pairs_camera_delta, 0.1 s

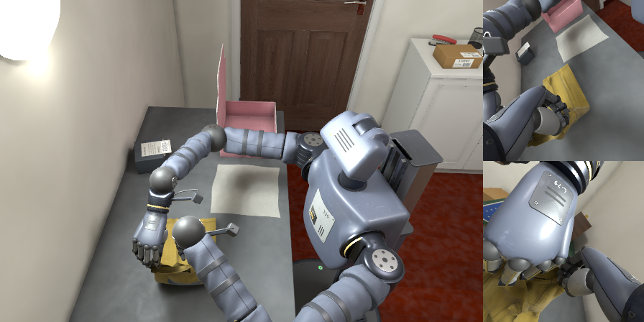R -229 273 1014, -6 87 49, -20 47 -86, 0, tips 15 44 122, 21 56 125, 4 55 125, -13 50 122, -28 52 109. L -113 271 1016, 3 86 51, 16 50 -85, 0, tips 17 -44 123, 21 -57 126, 4 -55 125, -12 -51 122, -28 -53 109. Base. Camera 1879, 1 -71 -70

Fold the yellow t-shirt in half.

R: position x=+0 y=-14 z=+7 rotation rx=-1.5 ry=-0.4 rz=-0.4 grip=+1 thumb thumb_x=+1 thumb_y=+12 thumb_z=-5 index index_x=-1 index_y=-10 index_z=-4 middle middle_x=+0 middle_y=-5 middle_z=-2 ring ring_x=+0 ring_y=+0 ring_z=+0 little little_x=+0 little_y=+0 little_z=+0 | L: position x=+0 y=-15 z=+8 rotation rx=-1.0 ry=+0.0 rz=+0.0 thumb thumb_x=+0 thumb_y=-14 thumb_z=-6 index index_x=-1 index_y=+11 index_z=-4 middle middle_x=+0 middle_y=+4 middle_z=-2 ring ring_x=+0 ring_y=+0 ring_z=+0 little little_x=+0 little_y=+0 little_z=+0 | base forward=+0 left=+0 turn_left=+0.0
